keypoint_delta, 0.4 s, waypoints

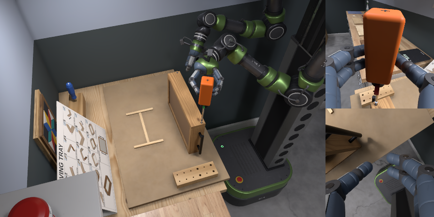R 106 918 1033, -28 96 -8, 23 15 96, 21, tips 0 -20 145, 12 19 147, -12 18 147. L 135 702 660, -10 14 -98, -99 2 10, 35, tips 0 28 145, 12 -25 144, -12 -25 145. Base. Camera 1951, -2 77 64, 100 3 0

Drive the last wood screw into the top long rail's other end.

R500500500501501505499499496i500500500m500500500 L500509500515499499486500502t500464484i500528489m500531487 B500500500
